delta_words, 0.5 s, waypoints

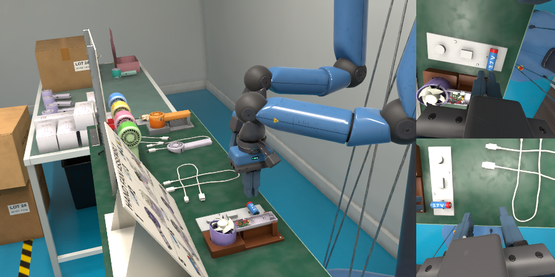R 50 533 1091, -28 95 -15, -47 1 89, 48. L 71 555 946, -3 100 7, 96 0 30, 6. Base. Camera 1398, -3 39 92, 100 6 0

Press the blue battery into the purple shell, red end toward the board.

R left 41 up 5 away 72 tipaway 7 cw 10 tipright 16 open 1 L right 6 down 28 away 22 tipnear 4 tipright 1 open 22 B500500500
